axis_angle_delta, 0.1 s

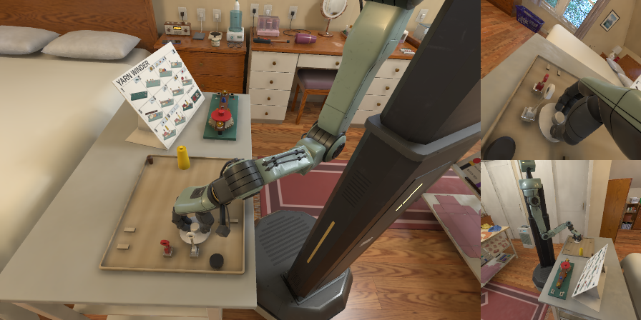R 56 467 34, 0 0 -100, 68 73 0, 34, tips 19 30 149, 31 83 150, 8 83 150, -13 48 80. Base. Camera -282 526 630, 62 -35 -70, -45 -89 5

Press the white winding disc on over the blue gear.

position: 0.0 0.0 0.0; gripper: 2.6; thumb: 0.0 0.6 0.0; index: 0.0 -0.4 0.0; middle: 0.0 -0.6 -0.1; ring: 0.0 0.0 0.0
base: 0.0 0.0 0.0
